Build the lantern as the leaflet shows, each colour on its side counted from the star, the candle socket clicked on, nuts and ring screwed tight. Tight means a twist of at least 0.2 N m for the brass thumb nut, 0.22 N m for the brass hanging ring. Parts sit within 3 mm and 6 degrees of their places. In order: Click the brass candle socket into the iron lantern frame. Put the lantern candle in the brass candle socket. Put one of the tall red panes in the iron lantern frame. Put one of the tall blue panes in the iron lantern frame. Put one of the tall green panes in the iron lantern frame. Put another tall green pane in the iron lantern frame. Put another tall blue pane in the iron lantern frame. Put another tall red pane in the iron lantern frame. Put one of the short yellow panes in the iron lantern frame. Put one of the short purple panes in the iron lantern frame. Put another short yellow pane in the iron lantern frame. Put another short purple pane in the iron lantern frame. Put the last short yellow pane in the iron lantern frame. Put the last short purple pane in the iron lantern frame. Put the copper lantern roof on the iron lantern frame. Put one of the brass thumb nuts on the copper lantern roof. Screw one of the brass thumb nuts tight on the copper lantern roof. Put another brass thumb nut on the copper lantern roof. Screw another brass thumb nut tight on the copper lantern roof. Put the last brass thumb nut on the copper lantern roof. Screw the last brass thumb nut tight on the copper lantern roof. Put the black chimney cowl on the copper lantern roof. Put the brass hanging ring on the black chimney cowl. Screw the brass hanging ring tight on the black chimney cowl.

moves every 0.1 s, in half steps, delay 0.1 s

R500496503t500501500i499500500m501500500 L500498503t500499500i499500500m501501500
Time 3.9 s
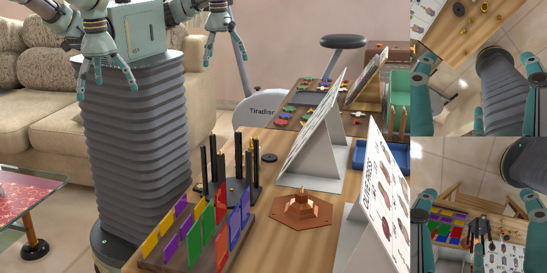C524 R426580528500600500559500581142t500418647i571541647m429541647e361504551 L507580602500600500441500419142t500582647i571459647m429459647e532525668

Rt500509500i492496500m508496500 Lt500491500i492505500m508505500
Rt500512500i490494500m510494500 Lt500488500i490506500m510506500
Rt500511500i491494500m509494500 Lt500489500i490506500m510505500
Rt500508499i491495499m509495499 Lt500492500i491505500m509505500
Rt500506500i491495500m509495500 Lt500494500i490506500m510505500
R498498504t500505500i491495500m509495500 Lt500495500i490506500m510506500
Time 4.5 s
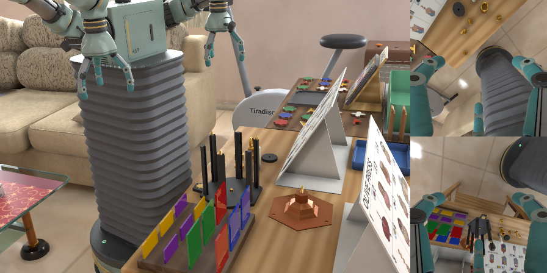C524 R426579528500600500559500581116t500433647i557533647m443533647e361504551 L507581602500600500441500419117t500567647i557467647m443467647e532525668

Rt500506500i490494500m510494500 Lt500495500i490505500m509506500
Rt500507500i490494500m510494500 Lt500493500i490506500m510506500
Rt500508500i490494500m510494500 Lt500492500i490506500m510506500
Rt500508500i490494500m510494500 Lt500492500i490506500m510506500
Rt500508500i490494500m510494500 Lt500492500i490506500m510506500
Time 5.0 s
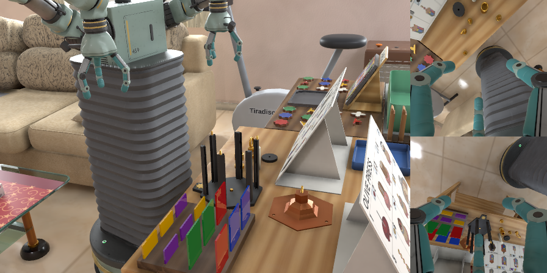C524 R426580528500600500559500581088t500443647i543525647m457525647e361504551 L507580602500600500441500419087t500557647i542476647m457476647e532525668

Rt500508500i490494500m510494500 Lt500491500i490506500m511506500
Rt500508500i489494500m511494500 Lt500491500i489506500m511506500
Rt500511500i489494500m511494500 Lt500489500i495503500m505503500
Rt500512500i489494500m511494500 Lt500488500i495503500m505503500
Rt500512500i489494500m511494500 Lt500488500
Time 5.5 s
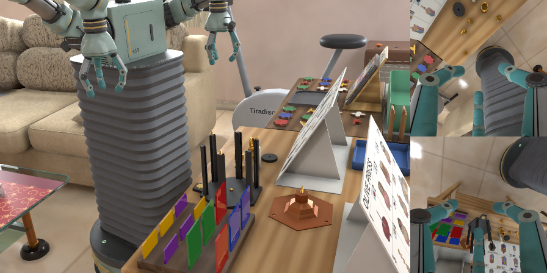C524 R426580528500600500559500581051t500459647i526515647m474515647e361504551 L507580602500600500441500419056t500541647i529483647m471483647e532525668

Rt500512500i495497500m505497500 Lt500497499i494503498m506503498
Rt500512500i495497500m505497500 Lt500490496i484509494m516509494
Rt500513500i497498500m503498500 Lt500496499i496502499m504502499
Rt500503499i494497498m506497498 Lt500489498i490506497m510506497
Rt500510496i484491493m516491493 Lt500501502i508495503m492495503
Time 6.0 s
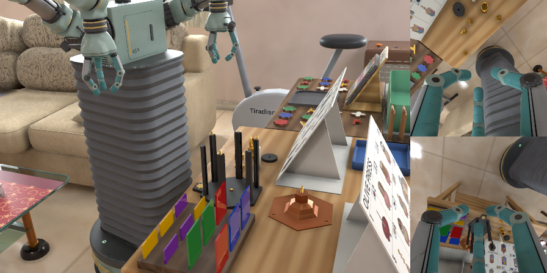C524 R426580528500600500559500581029t500476647i519511647m481511647e361504551 L507580602500600500441500419033t500530645i519489644m481489644e532525668

Rt500503499i497498498m503498498
Rt500510497i491495495m509495495
Rt500499502i508504503m492504503
Rt500500501i501500501m499500501
Rt500496502i508504504m492504504
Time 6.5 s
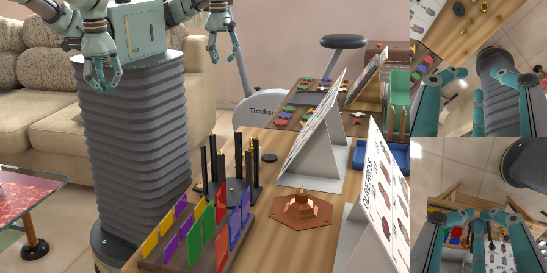C524 R426580528500600500559500581013t500482645i511507644m489507644e361504551 L507580602500600500441500419044t500531647i526485646m474485646e532525668

Li501500500m499500500
Rt500499501
hold
hold
R499494506 L499496506
L498496507
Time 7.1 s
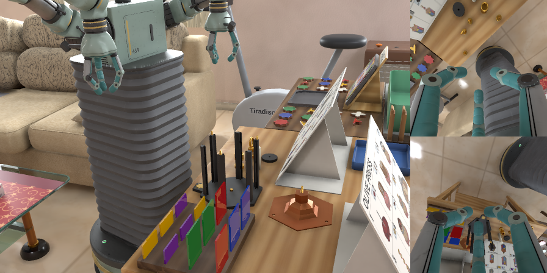C524 R426580528500600500559500581023t500480647i517510646m483510646e361504551 L507580602500600500441500419046t500531647i527485647m473485647e532525668

hold
R499494506 L499496506
hold
hold
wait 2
B501497501
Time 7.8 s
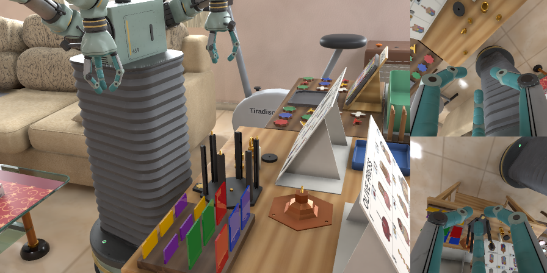C524 R426579528500600500559500581023t500480647i517510646m483510646e361504551 L507580602500600500441500419046t500531647i527485647m473485647e532525668

B503490503
B506482506
R496502495 B509474508
B511467511
B513460513
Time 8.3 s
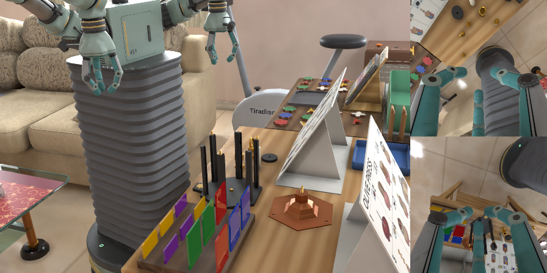C524 R426579519500600500557500582023t500480647i517510646m483510646e361504540 L506580595500600500443500418046t500531647i527485647m473485647e529525661

B515454515
B517449516
B519444518
B521440519
L498498501 B522438520
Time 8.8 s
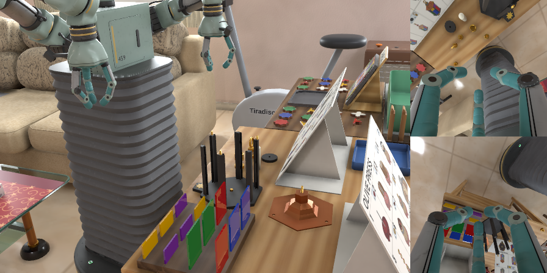C524 R427579489500600500551500586023t500480647i517510646m483510646e360504509 L501580570500600500449500414046t500531647i527485647m473485647e521525640

B522436520
B522435521
B522435521
B521437521
B520439520
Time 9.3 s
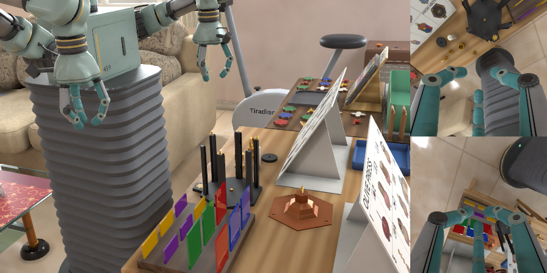C524 R430579459500600500545500589023t500480647i517510646m483510646e362504472 L498580546500600500455500411046t500531647i527485647m473485647e513525615

B520442518
B518446517
B516451516
B514457514
B513463511
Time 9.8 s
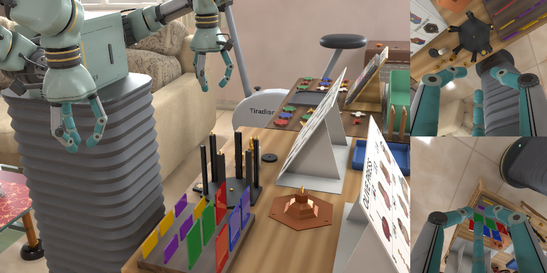C524 R435579433500600500540500592023t500480647i517510646m483510646e366503442 L497580523500600500460500408046t500531647i527485647m473485647e508525594

B510471509
B507478507
B505486505
B503493503
hold
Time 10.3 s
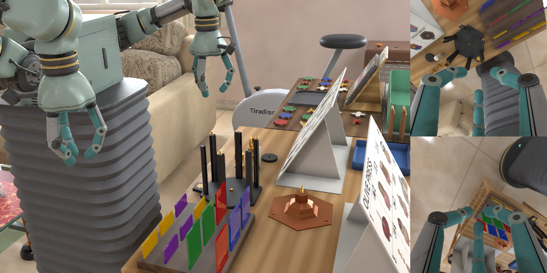C524 R437579423500600500538500593023t500480647i517510646m483510646e368503431 L497580515500600500462500407046t500531647i527485647m473485647e506525586

hold
hold
hold
hold
L508516521500496500500
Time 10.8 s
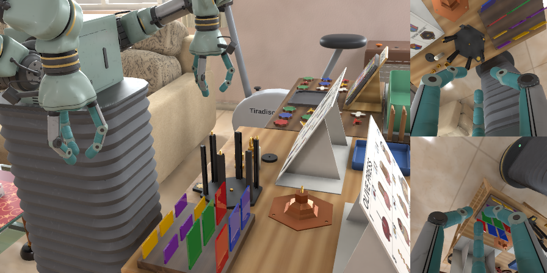C524 R437579424500600500538500593023t500480647i517510646m483510646e368504430 L497580515500600500462500407046t500531647i527485647m473485647e506525585

L519536550500492500500
L536566586500486500500
L547588612500484500500
L555604629500480500500
L558612633500480500500
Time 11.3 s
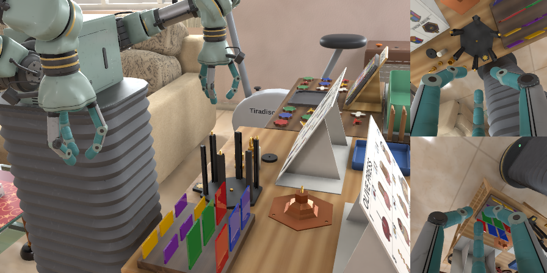C524 R437579424500600500538500593023t500480647i517510646m483510646e368504431 L506595533500600500472500404046t500531647i527485647m473485647e511533601

L558614636500478500500
L557618635500478500500
L552624625500478500500
L546630610500480500500
L532632581500484500500
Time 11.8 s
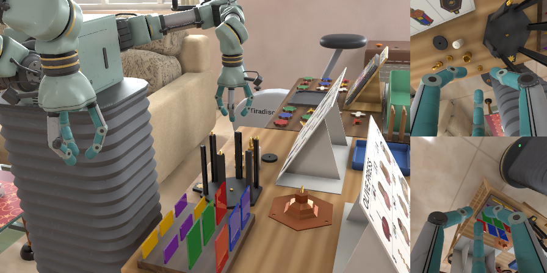C524 R437579424500600500538500593023t500480647i517510646m483510646e368504430 L516617555499600500485500401046t500531647i527485647m473485647e511549625

L521626552
L509610526
L501590512
L498558504
L497528502
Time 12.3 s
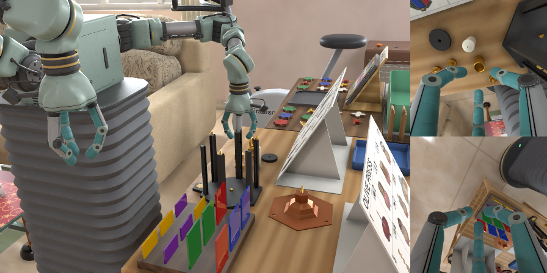C524 R437579424500600500538500593023t500480647i517510646m483510646e368504430 L519639562499600500489500401046t500531647i527485647m473485647e510562630

hold
hold
hold
L497516500
L496534501
L494552499
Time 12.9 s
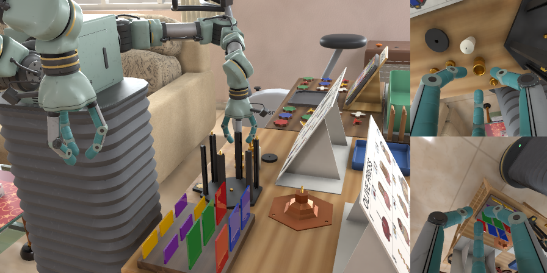C524 R437579424500600500538500593023t500480647i517510646m483510646e368504430 L519642562500600500489500401046t500531647i527485647m473485647e510564629

L494556502t500496500i496502500m504502500
L496550501t500488500i490506500m510506500
L497540502t500488500i490506500m510506500
L498524501t500497499i495502499m505502499
Lt500490495i486508493m514508493
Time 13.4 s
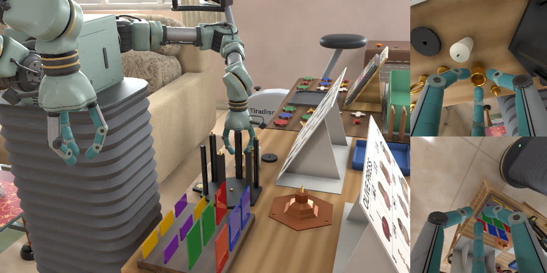C524 R437579424500600500538500593023t500480647i517510646m483510646e368504430 L518651562499600500489500401027t500521647i519489647m481489647e510569628

Lt500483492i479512488m521512488
Lt500480491i475514485m524514485
L498500501t500481491i475514485m524514485
Li475514484
Lm525514484
Lt500479489i473516482m527515482
L498484501i472516481m528515481
L498456501
L498414497500498500500
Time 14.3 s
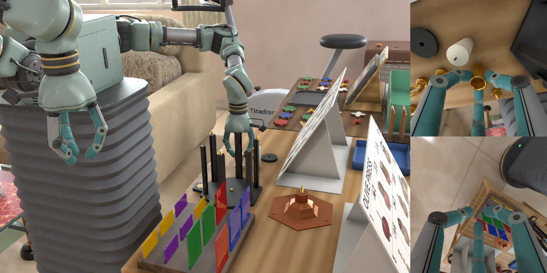C524 R437579424500600500538500593023t500480647i517510646m483510646e368504430 L518652562499600500489500401022t500519645i517490645m483490645e510569628

L497372490499494498500
L493342478500490500500
L491326467502486499500
L487322452500484500500
L485326439500482500500
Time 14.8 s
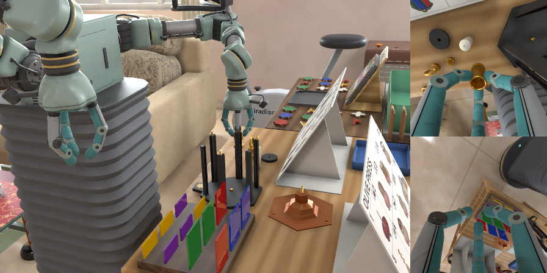C524 R437579424500600500538500593023t500480647i517510646m483510646e368504430 L517625558500600500494500400022t500519645i517490645m483490645e511552626

L479358411500480500500
L473406379500480500500
L466472356501480502500
L466532356501482502500
L472566377500484500500
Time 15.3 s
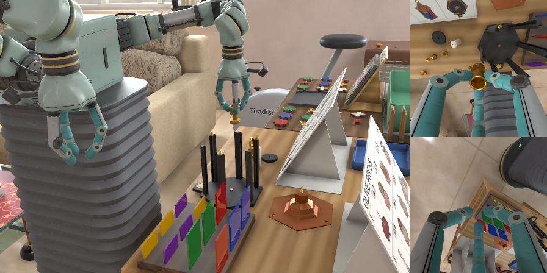C524 R437579424500600500538500593023t500480647i517510646m483510646e368504430 L513605537500600500508500400022t500519645i517490645m483490645e513543604

L478572409499488498500
L486556443499490498500
L491532472
hold
R498496504
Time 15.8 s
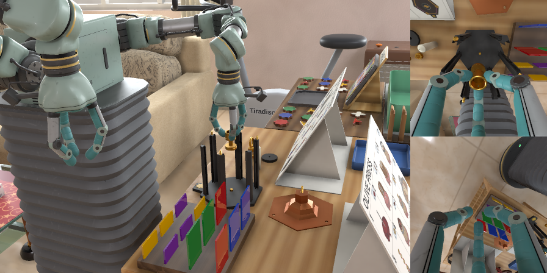C524 R437579424500600500538500593023t500480647i517510646m483510646e368504431 L510616521500600501515501401022t500519645i517490645m483490645e513551591

hold
hold
hold
L497516502
L497538502
L497562502
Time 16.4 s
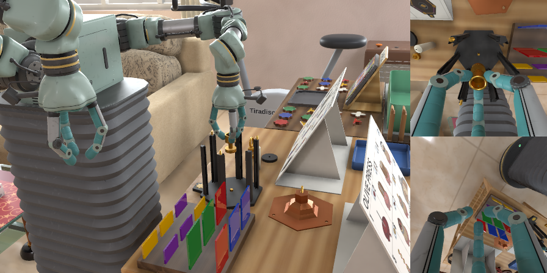C524 R437579424500600500538500593023t500480647i517510646m483510646e368504431 L509619521500600500515500401022t500519645i517490645m483490645e513552591

L497578502
L497590502
L497596502
L497586502
L498570504
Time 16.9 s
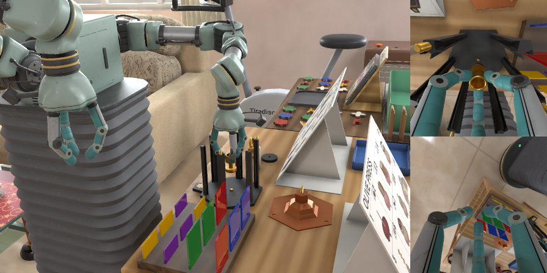C524 R437579424500600500538500593023t500480647i517510646m483510646e368504430 L509636521500600501516501401022t500519645i517490645m483490645e513564590

L500542503
L500520503
hold
hold
hold
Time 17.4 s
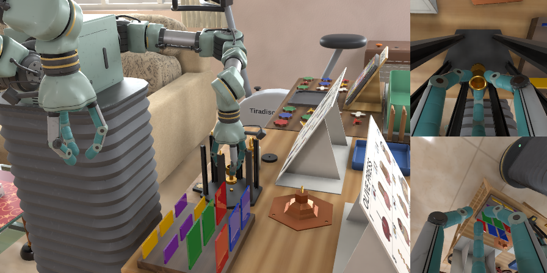C524 R437579424500600500538500593023t500480647i517510646m483510646e368504431 L509642521500600500515500401022t500519645i517490645m483490645e512567589

L497508502
L497520502
L497530502
L497530502
L500526503
L500522503
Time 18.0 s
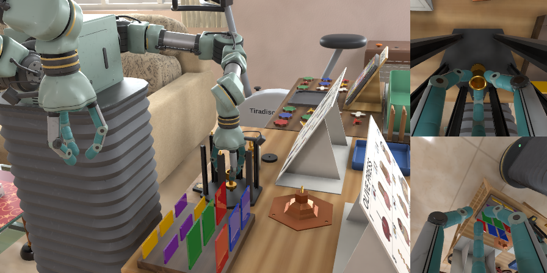C524 R437579424500600500538500593023t500480647i517510646m483510646e368504430 L509648521500600500515500401022t500519645i517490645m483490645e512571589

L500518503
L498520504
L498524504e496524501
L498526504t500479488i472515481m527515482e494528499
L498524504
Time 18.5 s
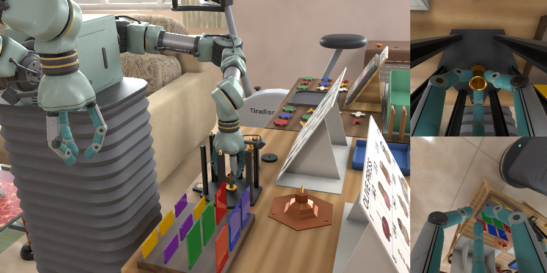C524 R437579424500600500538500593023t500480647i517510646m483510646e368504430 L509650521500600500515500401022t500518645i517490645m484490645e511573589

hold
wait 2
L498510504
L498504504
L498498504
L498494504
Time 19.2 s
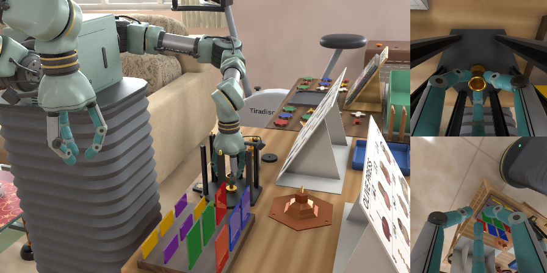C524 R437579424500600500538500593023t500480647i517510646m483510646e368504430 L509650521500600500515500401022t500518644i517489645m484489645e511574589

hold
L497494502
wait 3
L498498501t500484492i478513487m521513487
Lt500495498i492505497m508505497
Lt500501500i501500500m499500500
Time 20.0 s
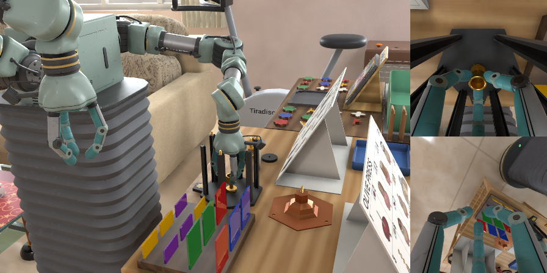C524 R437579424500600500538500593023t500480647i517510646m483510646e368504430 L509650521500600500515500401024t500519645i518489646m483489646e511573589

Lt500502500i501499500m498499500
L498498501t500503500i502498500m497498500
L500494503t500504500i503498500m497498500
L498472504t500506500i505498500m495498500
L498442504t500506501m495498501
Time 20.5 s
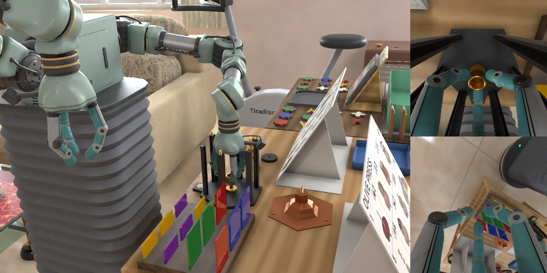C524 R437579424500600500538500593023t500480647i517510646m483510646e368504430 L509649521500600500515500401033t500524645i522487646m479487646e512573589

L500402503
L500372503i501499501
L500346503t500501501
L504340512500502500500i501500500
L524360547500504500500t500497499i495503498m505503498
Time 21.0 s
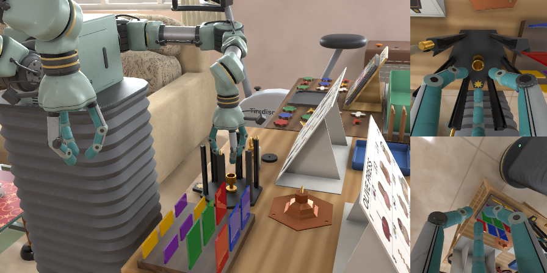C524 R437579424500600500538500593023t500480647i517510646m483510646e368504430 L510622521501600500515500401040t500528647i525486646m476486646e513557591

L551394587500506500500t500499500i499501500m500501500
L572442621501508502500t500496499i495503499m505503499
L585482639501508502500t500493498i492505497m508505497
L586524640501508502500t500501501i501499501m499499501
L580554632500508500500t500503501
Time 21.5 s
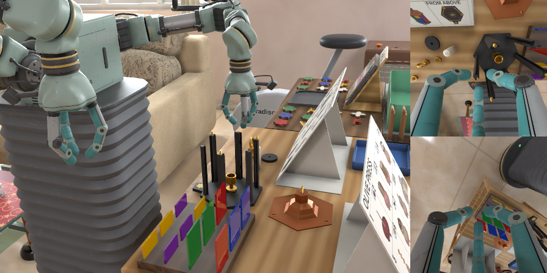C524 R437579424500600500538500593023t500480647i517510646m483510646e368503430 L523613542500600500510500401026t500523645i518490644m482490644e513547611

L566580610500508500500
L550594585
L531590552500504500500
L515576527
L504550512
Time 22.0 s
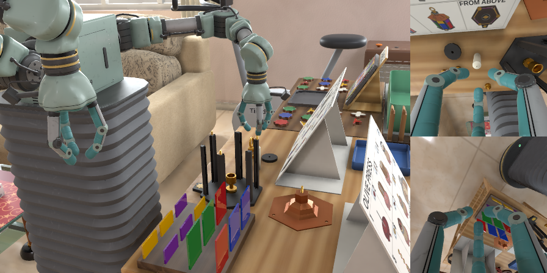C524 R437579424500600500538500593023t500480647i517510646m483510646e368504430 L533630557499600500507500400037t500527647i523486647m477487647e512557623

hold
hold
hold
L498498501
hold
hold
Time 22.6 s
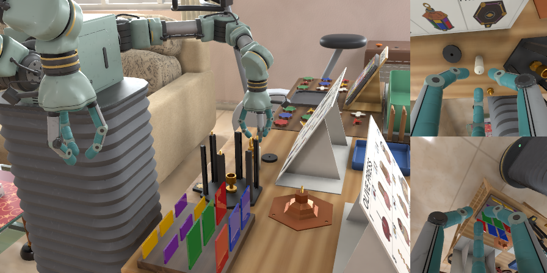C524 R437579424500600500538500593023t500480647i517510646m483510646e368504430 L533633558500600500507500400037t500527647i523486647m477487647e512559624

hold
L500498500
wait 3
L496518501
L496538501
L493556500
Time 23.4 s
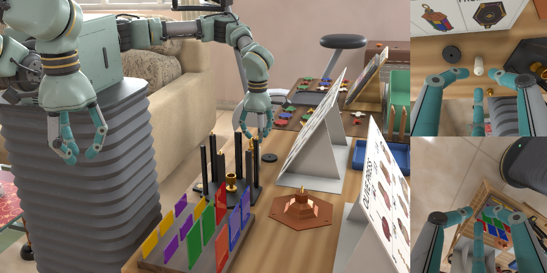C524 R437579424500600500538500593023t500480647i517510646m483510646e368504430 L533636557500600500506500400037t500527647i523486647m477487647e512560623

L496560501t500496500i496503500m504502500
L496554501t500488500i489507500m511506500
L497544502t500488500
L497526502t500496499i494503498m505503498
Lt500490495i485508492m514508492
